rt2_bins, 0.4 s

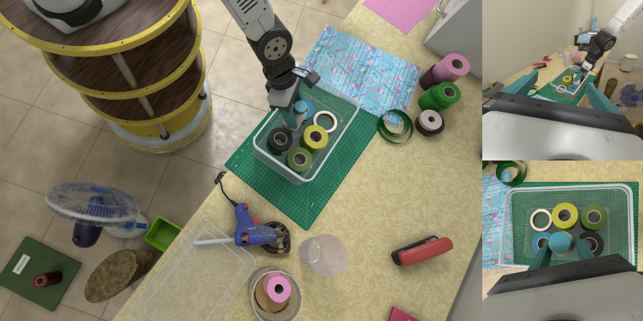R 721 -2 98, 45 11 -89, 24 -97 0, 49. L 606 315 323, 56 -78 -28, -83 -49 -28, 110. Camera 760 -370 743, -12 26 -96, 81 59 5

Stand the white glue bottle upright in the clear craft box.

0 128 129 120 128 128 128 164 128 128 128 128 128 128 0
